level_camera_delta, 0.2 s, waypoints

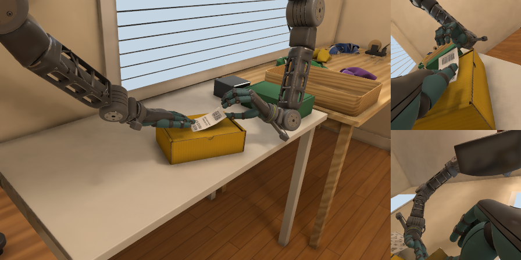R 114 397 916, -97 22 -11, -19 -95 -23, 24, tips 14 27 124, 21 66 126, 4 66 125, -13 67 122. L -60 476 840, 23 96 18, -72 29 -63, 23, tips 55 -104 74, 27 -142 99, 6 -143 112, -16 -141 101. Base. Camera 1271, 2 46 89, 100 -4 0

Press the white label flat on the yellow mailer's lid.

R500501500t500499500i500501500m500500500r500500500 L460495486499500500504t500500500i500498496m498491492r498497496
